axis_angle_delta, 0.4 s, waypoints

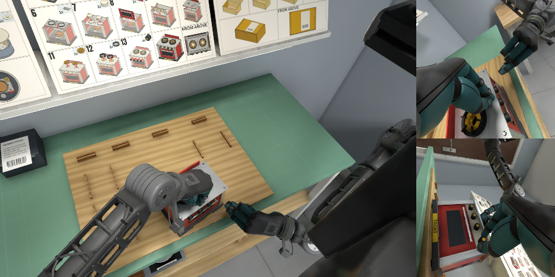R 301 -51 103, 95 20 -23, -2 80 59, 4, tips 14 32 125, 16 58 125, 7 43 68, -10 41 60. L 351 32 141, 1 -5 -100, -11 99 -5, 0, tips 16 -42 123, 23 -50 125, 7 -49 125, -10 -42 58. Base. Camera 113 222 798, 48 -39 -79, -55 -83 9

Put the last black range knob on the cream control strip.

right position: 1.5 1.3 0.4; rotation: -0.24 -0.91 0.33 9.1; gripper: 0.0; thumb: 0.1 0.6 -0.2; index: 0.0 -0.4 -0.1; middle: 0.0 0.0 0.0; ring: 0.0 -0.1 0.0
left position: -0.2 -0.1 -1.4; rotation: -0.15 0.98 0.09 0.3; thumb: 0.0 -0.5 -0.1; index: 0.0 0.2 -0.2; middle: -0.1 0.2 -0.1; ring: 0.0 0.0 0.0
base: 0.0 0.0 0.0
